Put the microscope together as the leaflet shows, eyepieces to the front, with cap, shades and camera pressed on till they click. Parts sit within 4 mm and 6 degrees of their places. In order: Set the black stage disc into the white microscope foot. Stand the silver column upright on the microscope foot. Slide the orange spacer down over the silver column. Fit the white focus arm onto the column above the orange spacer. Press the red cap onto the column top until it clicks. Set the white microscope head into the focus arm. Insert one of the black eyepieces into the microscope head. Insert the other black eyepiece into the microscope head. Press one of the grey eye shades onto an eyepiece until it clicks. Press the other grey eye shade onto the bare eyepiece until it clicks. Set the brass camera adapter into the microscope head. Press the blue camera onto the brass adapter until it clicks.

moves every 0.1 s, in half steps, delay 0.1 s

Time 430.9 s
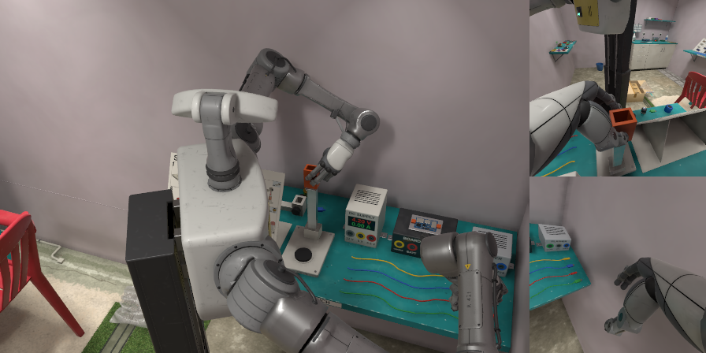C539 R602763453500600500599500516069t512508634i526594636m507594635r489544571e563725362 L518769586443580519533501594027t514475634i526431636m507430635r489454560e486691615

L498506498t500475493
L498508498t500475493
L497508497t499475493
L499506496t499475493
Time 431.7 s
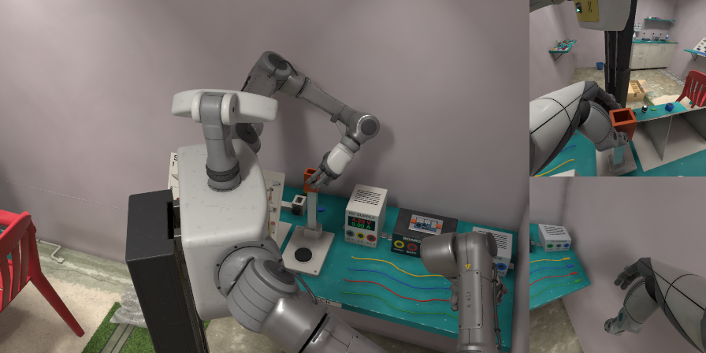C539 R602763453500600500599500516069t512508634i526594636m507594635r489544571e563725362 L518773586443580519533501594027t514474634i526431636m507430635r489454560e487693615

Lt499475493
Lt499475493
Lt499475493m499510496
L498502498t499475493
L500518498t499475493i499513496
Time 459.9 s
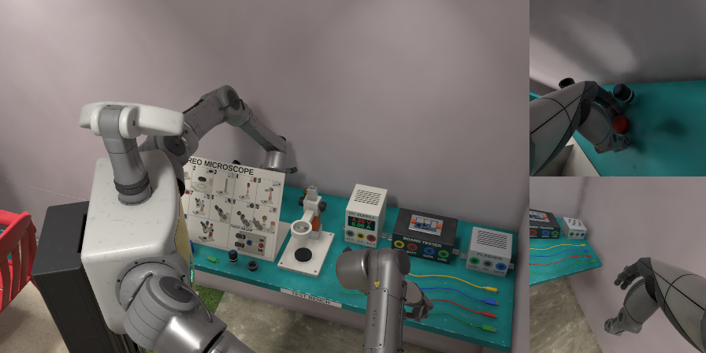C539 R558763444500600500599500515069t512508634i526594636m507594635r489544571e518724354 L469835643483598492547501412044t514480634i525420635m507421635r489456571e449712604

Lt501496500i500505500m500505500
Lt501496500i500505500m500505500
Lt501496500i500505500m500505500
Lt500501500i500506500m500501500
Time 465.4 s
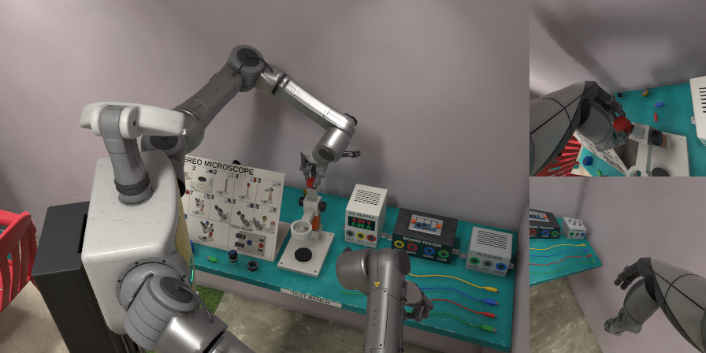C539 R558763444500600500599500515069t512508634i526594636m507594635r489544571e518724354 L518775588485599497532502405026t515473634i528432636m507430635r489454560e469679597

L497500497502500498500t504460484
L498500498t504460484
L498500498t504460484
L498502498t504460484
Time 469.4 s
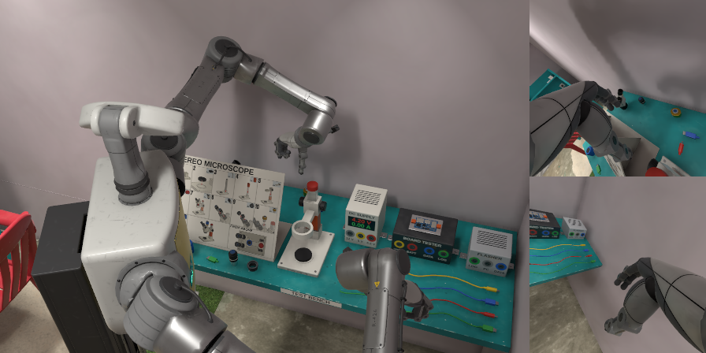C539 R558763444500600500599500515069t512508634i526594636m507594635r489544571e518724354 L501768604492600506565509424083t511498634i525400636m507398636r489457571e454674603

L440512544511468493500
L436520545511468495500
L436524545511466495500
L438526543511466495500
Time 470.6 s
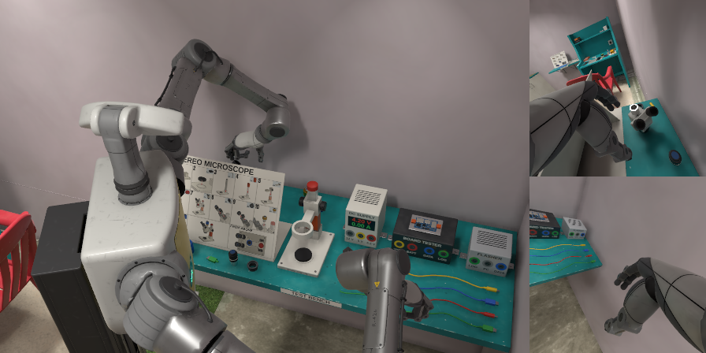C539 R558763444500600500599500515069t512508634i526594636m507594635r489544571e518724354 L461784635494596527599509492083t511498634i525400636m507399636r489457571e433677608

L438524543511468493500
L438524541511468493500
L443528540509470496500
L452530533509476496500
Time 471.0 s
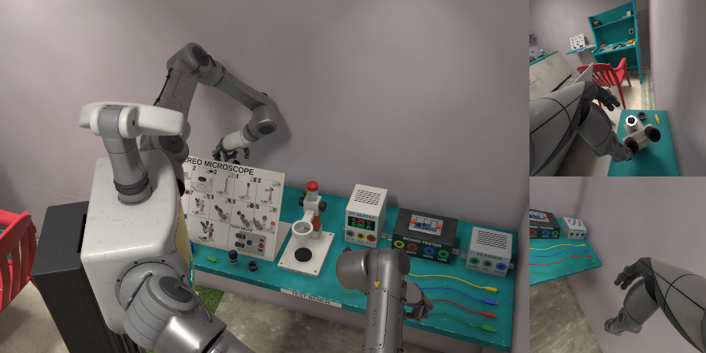C539 R558763444500600500599500515069t512508634i526594636m507594635r489544571e518724354 L448790645491594532598504517083t511498634i525400636m507399636r489457571e429680609

L468532524505486497500
L482530512502494498500
L493524504
L498516500502500500500e518512498
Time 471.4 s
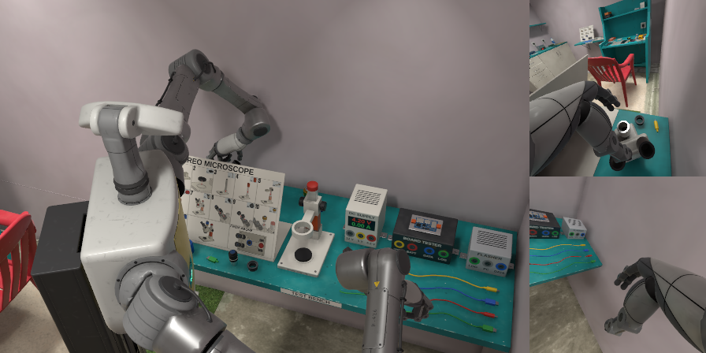C539 R558763444500600500599500515069t512508634i526594636m507594635r489544571e518724354 L442797650489593534596502527083t511498634i525400636m507399636r489457571e430685609

L498510498
L500504498
L498500498
hold
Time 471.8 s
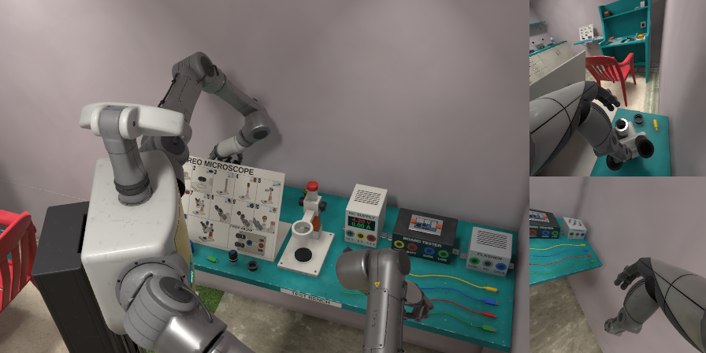C539 R558763444500600500599500515069t512508634i526594636m507594635r489544571e518725354 L442800651489593535596502527083t511498634i525400636m507399636r489457571e432687609

hold
hold
L498514502t500501500i500499500m500499500
L499532506
L497540507
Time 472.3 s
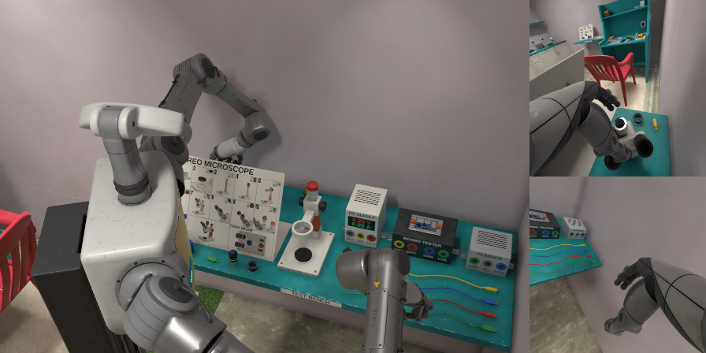C539 R558763444500600500599500515069t512508634i526594636m507594635r489544571e518725354 L442802651489593535596502527083t510499634i526399636m507399636r489457571e433688609

L497540507
L495540505
L495538503
L497536503
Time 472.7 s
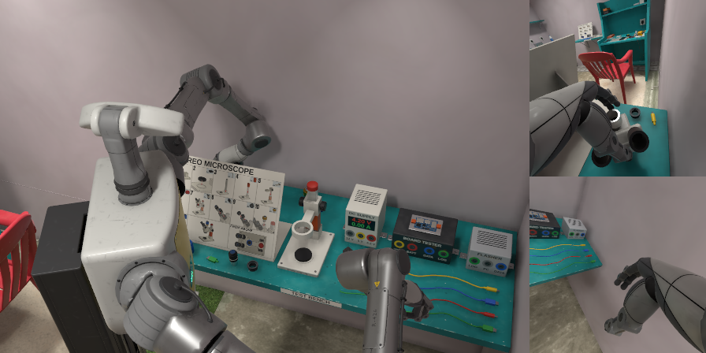C539 R558763444500600500599500515069t512508634i526594636m507594635r489544571e518725354 L442812653489593534596502527084t510499634i526399636m507398636r489457571e436697609

L497532503
L498518500
hold
hold
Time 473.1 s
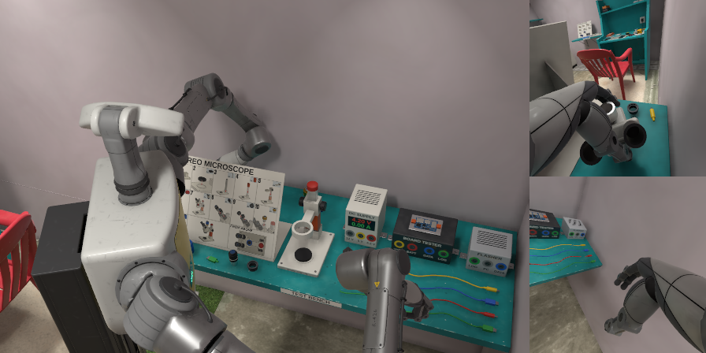C539 R558763444500600500599500515069t512508634i526594636m507594635r489544571e518725354 L441818654489593534596502527084t510499634i526399636m507398636r489457571e438703608

hold
Lt500499500i500502500m500503500
Lt501497500i500504500m500505500
hold
Lt501497500i500504500m500505500
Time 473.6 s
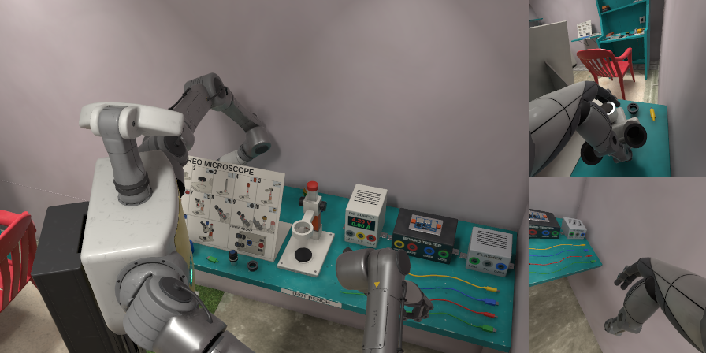C539 R558763444500600500599500515069t512508634i526594636m507594635r489544571e518725354 L441818654489593535596502527081t511498634i525401636m507401636r489457571e438703608

Lt500497500i500504500m500505500
Lt501497500i500504500m500505500
Lt501497500i500504500m500505500
Lt501497500i500504500m500501500
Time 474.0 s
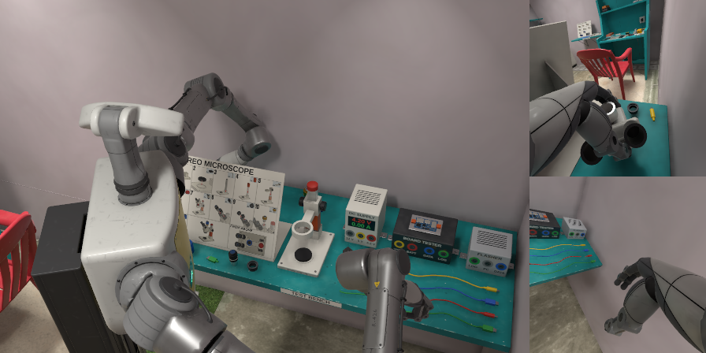C539 R558763444500600500599500515069t512508634i526594636m507594635r489544571e518725354 L441818654489593535596502527070t511494634i525407636m507407636r489457571e438703608

Lt500501500i500504500
Lt500501500i500499500
Lt501479499i499509500m500511498r500500499
Lt503457492i499520498m500521495r500500497
Lt506443483i498529495m499529492
Lt505445484r500500497
Lt505445482i497532493m499532490r500500497
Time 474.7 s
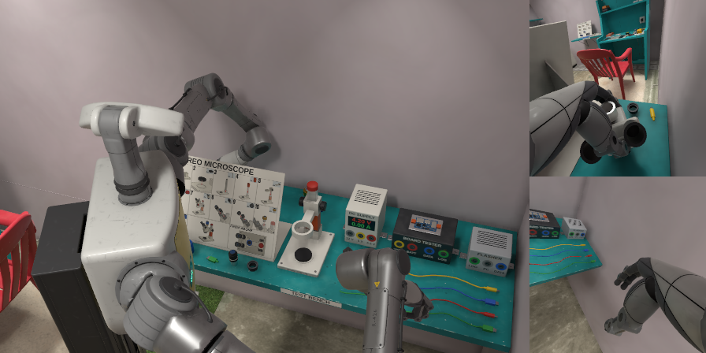C539 R558763444500600500599500515069t512508634i526594636m507594635r489544571e518725354 L441818654489593534596502527064t512489634i526409636m507408635r489457569e438703608

Lt505446482r500500497
Lt505446482r500500497
Lt505445483m499531491r500499497
Lt505445483r500499497
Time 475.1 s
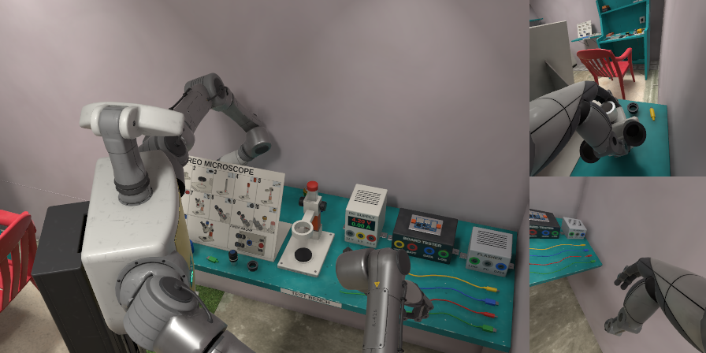C539 R558763444500600500599500515069t512508634i526594636m507594635r489544571e518725354 L441818654489593535596502527063t512489634i525410636m507409635r489457565e438703608

L498484498t505445483i498531494r500499497
L499464496t505445482
L502442491500506500500t505445482r500499498
L508424480500512500500t505445482
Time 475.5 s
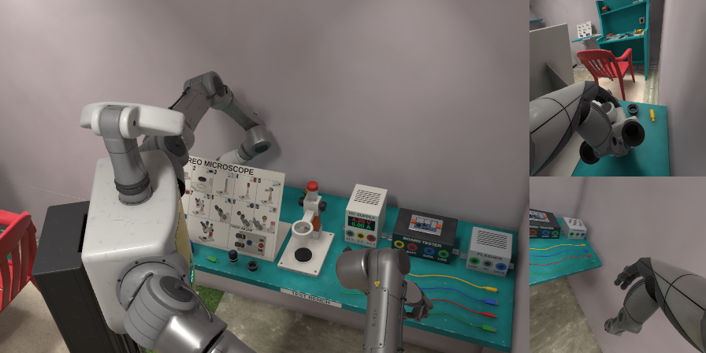C539 R558763445500600500599500515069t512508634i526594636m507594635r489544571e518725354 L441815654489593535596502526064t512489634i525409636m506409636r489455562e437701608

L516412470500520500500t505445482r499498499
L522408460498530502500t505445482
L527404455498534502500t505445482
L527404455498536502500t504445483
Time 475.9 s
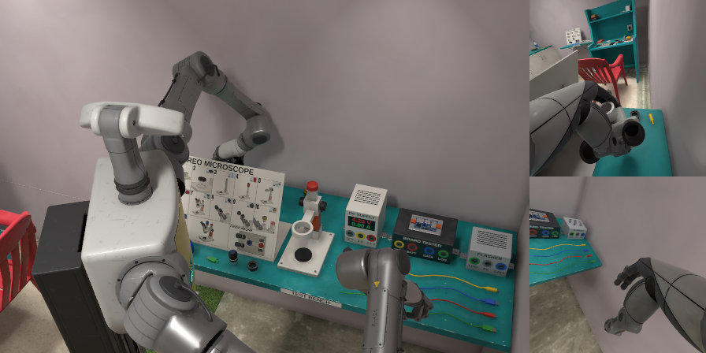C539 R558763444500600500599500515069t512508634i526594636m507594635r489544571e518725353 L445799649494593536599502511064t512489634i526409636m506409636r489453560e431685609

L527404455498536502500t504445482
L527404455498536502500t504445482
L527404455498534502500t504445482
L529404454498534502500t504445482
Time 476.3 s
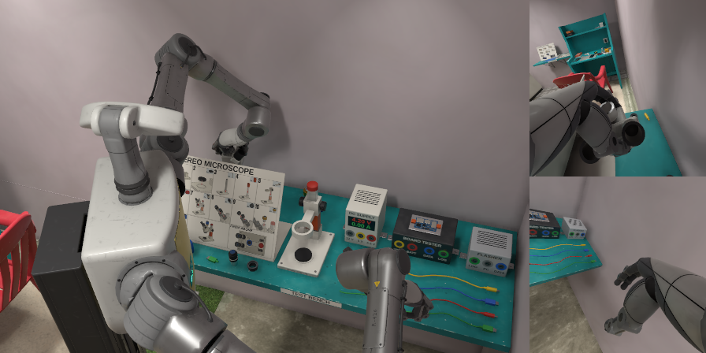C539 R558763444500600500599500515069t512508634i526594636m507594635r489544571e518725353 L452779640503593536598504483064t512489634i526409636m506409636r488453560e421671608

L529404454498536502500t504445482
L527406455498536502500t504445482
L527406455498536502500t504445483
L527406455498536502500t504445483
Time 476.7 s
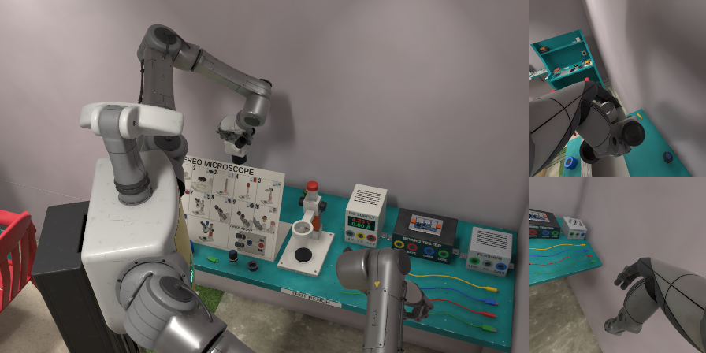C539 R558763444500600500599500515069t512508634i526594636m507594635r489544571e518725354 L459759630511594533590505457064t512489634i526409636m506409636r488453560e409663605

L527406455498536500500t504445483
L527412455498536500500t504445482
L530426452498536502500t504445482
L533444447498536502500t504445483e494504499
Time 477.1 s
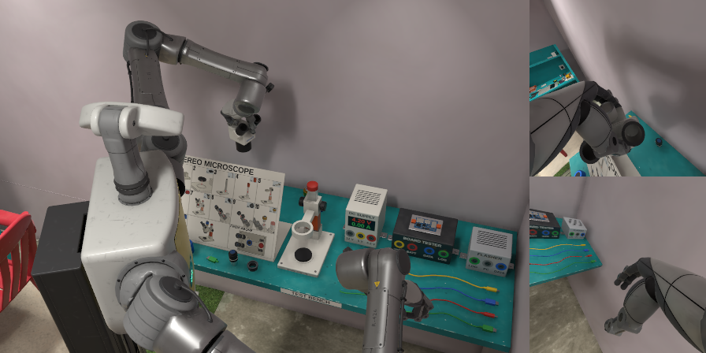C539 R558763444500600500599500515069t512508634i526594636m507594635r489544571e518725354 L465741621518594528575506434064t512489634i526409636m506409636r488453560e400659601

L537464444498536502500t503445483
L540484442498538502500t503445483
L541506437498538502500t503445483
L544524432498536500500t503445483
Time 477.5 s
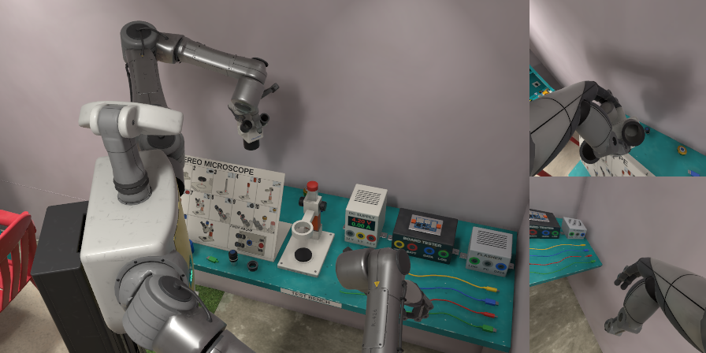C539 R558763444500600500599500515069t512508634i526594636m507594635r489544571e518724354 L474734610523595522553507415064t512489634i526409636m506409636r488453560e400659602

L546538430498536500500t503445483
L545546428498536502500t503445483
L547548428498536502500t503445483
L547548428498536502500t503445483
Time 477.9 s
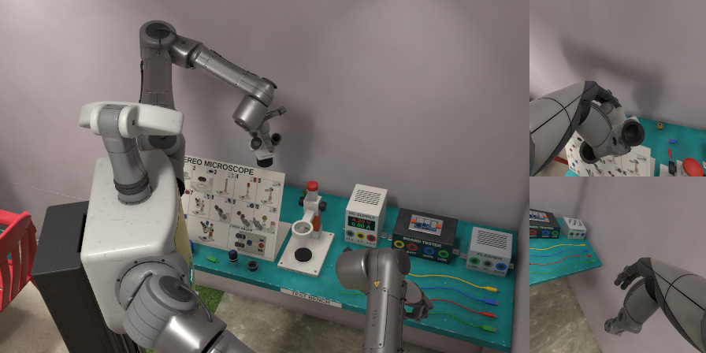C539 R558763444500600500599500515069t512508634i526594636m507594635r489544571e518724354 L485743595527595515528507404064t512489634i526409636m506409636r488453560e413661605

L547548428498538502500t503445483
L547548428498538502500t503445483
L547546428498536500500t503445483
L545546428498536502500t503445483e585530493
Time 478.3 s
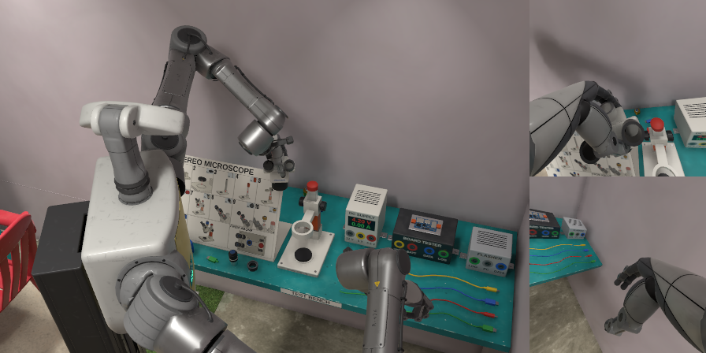C539 R558763444500600500599500515069t512508634i526594636m507594635r489544571e518724354 L496755580528596506500506400064t512489634i526409636m506409636r488453560e433667606

L546546432498536502500t503445483e581530488
L543546437498532502500t503445483e573534487
L530544452498524502500t502445483e558534487
L514536472498514500500t502445483
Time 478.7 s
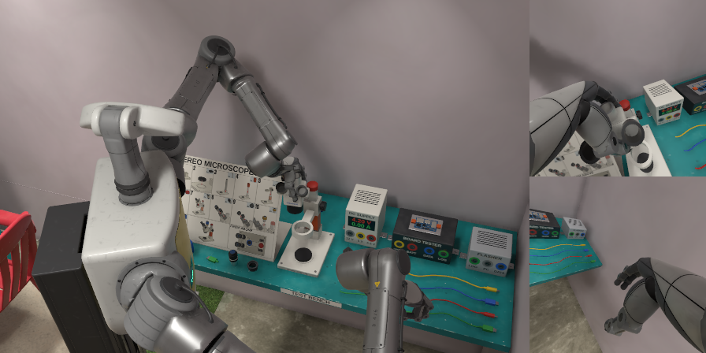C539 R558763444500600500599500515069t512508634i526594636m507594635r489544571e518724354 L507768565527596498474505404064t512489634i526409636m506409636r488453560e451675604

L503528487500506500500t502445483
L497518497500502500500t502445483
L496510499t502445483
L498502498t502445483
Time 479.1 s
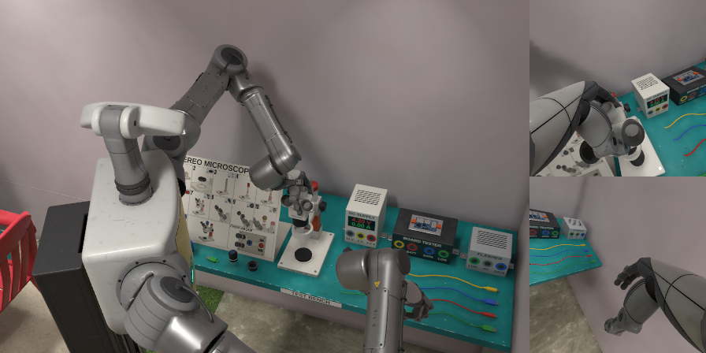C539 R558763444500600500599500515069t512508634i526594636m507594635r489544571e518724354 L509776561527596495467504406064t512489634i526409636m506409636r488453560e456681603

L497498497t502445483
L497494497t502445483
Lt502445483m500532490
Lt502445483
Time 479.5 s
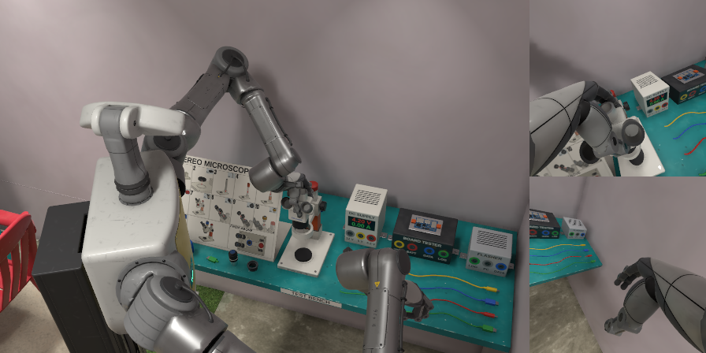C539 R558763444500600500599500515069t512508634i526594636m507594635r489544571e518724354 L509777561527596495467504406064t512489634i526409636m507409636r488453560e457682603

Lt502445483
Lt502445483
Lt502445483
Lt502445483
L497496497502500500500t502445483
L499498496t502445483
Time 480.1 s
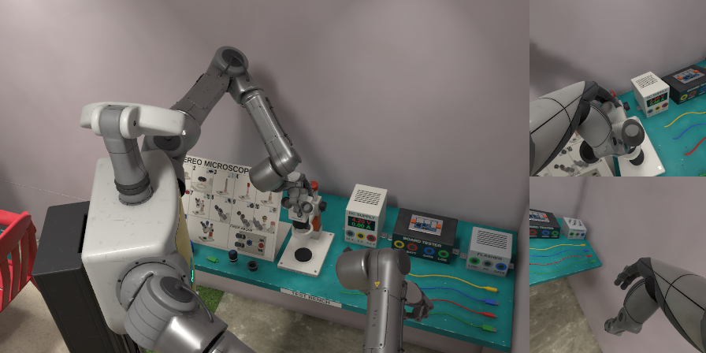C539 R558763444500600500599500515069t512508634i526594636m507594635r489544571e518724354 L509777561527596495467504406064t512489634i526410636m508409636r488453560e457682603

L499498496502500498500t502445483
L499498496503498497500t502445483
L497498495t502445483
L497498495502500500500t502445483
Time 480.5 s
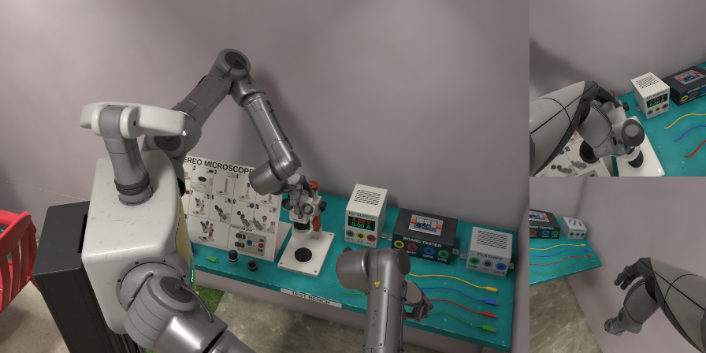C539 R558763444500600500599500515069t512508634i526594636m507594635r489544571e518724354 L510779561529596497468506405064t512489634i526410636m508409636r488453560e458684603

L497496497t502445483
L498496498t502445483
L498498498t502445483
L495500497t502445483
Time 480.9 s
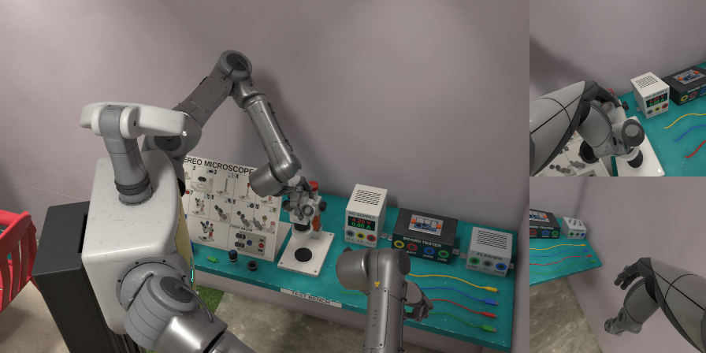C539 R558763444500600500599500515069t512508634i526594636m507594635r489544571e518724354 L510780561529596497468507405064t512489634i526410636m508409636r488453560e459685602

L495500497t502445483
L497502497t502445483
L497502497t502445483
L497502497t502445483
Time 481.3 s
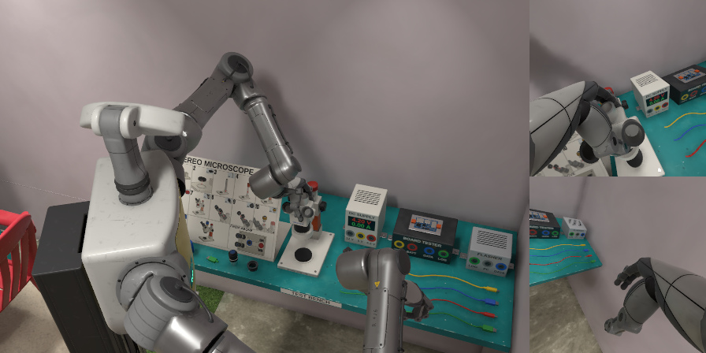C539 R558763444500600500599500515069t512508634i526594636m507594635r489544571e518724354 L510782561529596497468507405063t512489634i526410636m508409636r488453560e460686602

L498504498t502445483
L498502498t502445483
L495502497t502445483
L495502497t502445483
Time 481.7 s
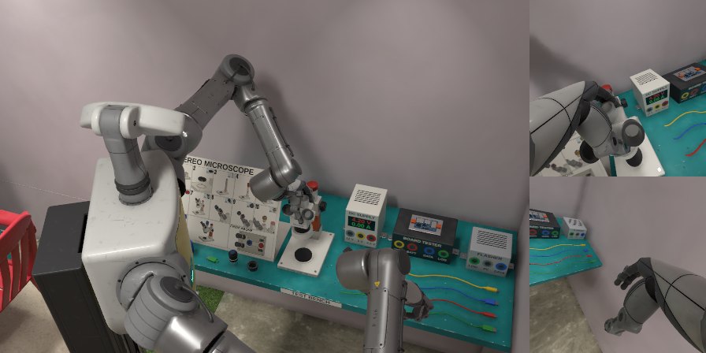C539 R558763444500600500599500515069t512508634i526594636m507594635r489544571e518724354 L510784561529596497468507405063t512489634i526410636m508409636r488453560e460688602

L497502497t503445483
L498502498t503445483
L498502498t503445483
L497502497t503445483
